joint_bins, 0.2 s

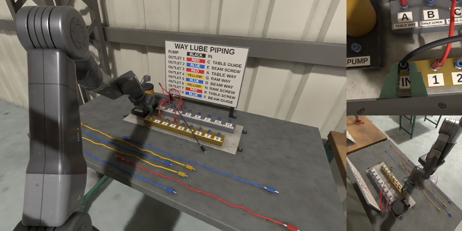R joints -28 38 86 -29 27 47, 665 197 891, 55 4 -83, 6 -100 -1, 13. Torso joints 350. Base. Camera 27 -307 1356, 74 42 -53, 49 -87 0

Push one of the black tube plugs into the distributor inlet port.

129 129 129 127 126 128 1 128 128 128 128
